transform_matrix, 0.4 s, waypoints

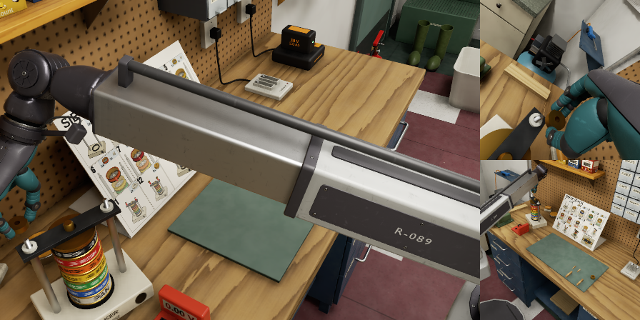R 731 356 264, 0 0 -100, 6 100 0, 23, tips 15 29 121, 24 67 123, 7 67 123, -8 28 64, -17 31 56. Base. Camera 166 541 794, 46 -62 -64, -80 -60 0
matrix: -0.998 0.057 0.004 0.731 0.057 0.998 -0.003 0.356 -0.004 -0.003 -1.000 0.264; gripper: 0.023; thumb: 0.015 0.029 0.121; index: 0.024 0.067 0.123; middle: 0.007 0.067 0.123; ring: -0.008 0.028 0.064; little: -0.017 0.031 0.056
base: 0.000 0.000 0.000

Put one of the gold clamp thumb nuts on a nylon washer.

matrix: -0.998 0.057 -0.002 0.729 0.057 0.998 -0.002 0.355 0.002 -0.003 -1.000 0.264; gripper: 0.007; thumb: 0.016 0.041 0.118; index: 0.023 0.060 0.122; middle: 0.007 0.062 0.121; ring: -0.008 0.028 0.063; little: -0.017 0.031 0.057
